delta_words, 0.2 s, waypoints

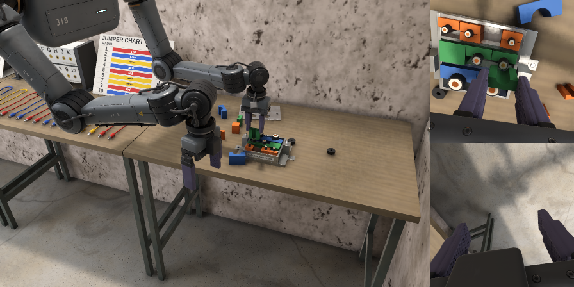R -44 556 718, 0 100 0, -59 0 -81, 94. L 128 671 1131, 0 100 0, -93 0 37, 38. Base. Camera 775, -1 55 84, 100 3 0

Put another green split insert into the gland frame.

R right 0 L down 5 near 1 tipaway 0 close 9 B500500500
